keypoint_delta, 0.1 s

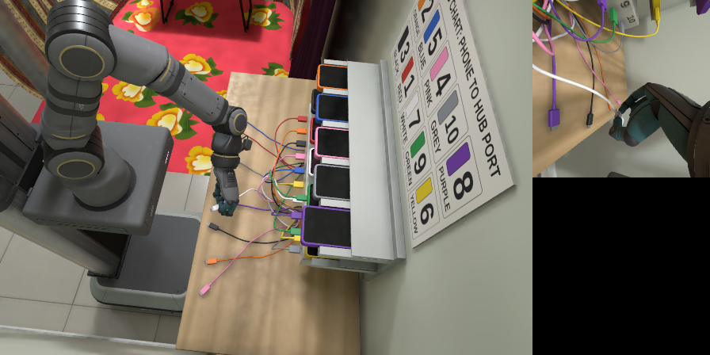R -84 748 304, -43 87 -25, 40 -7 -91, 3, tips 14 27 90, 15 48 92, 6 38 53. Base. Camera 832, 4 89 46, 100 -4 0

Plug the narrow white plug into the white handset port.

R500511551497499507489499514t501507497i502493496m500500500 B500500500
